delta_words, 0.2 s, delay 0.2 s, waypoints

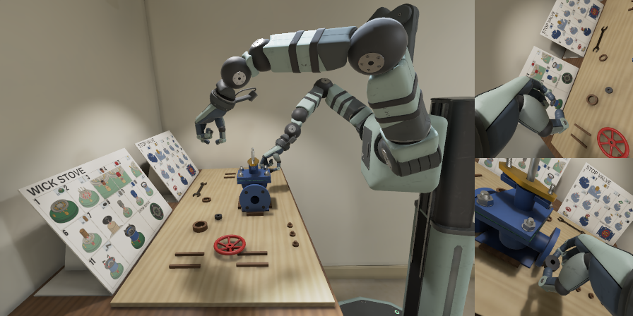R 119 311 962, -6 94 -34, -98 0 18, 12, tips 14 22 91, 14 55 92, 5 38 53, -8 35 47. L -75 119 639, 1 100 0, 87 -1 -50, 11, tips 14 -22 91, 14 -57 92, 5 -36 62, -8 -34 55. Base. Camera 417, -2 24 97, 100 6 0

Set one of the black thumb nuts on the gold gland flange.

R left 47 up 94 near 24 ccw 23 close 12t500505498i501492497m500500500r500500500 L right 0 open 1t500501500i500500500m500500499r500500500 B500500500
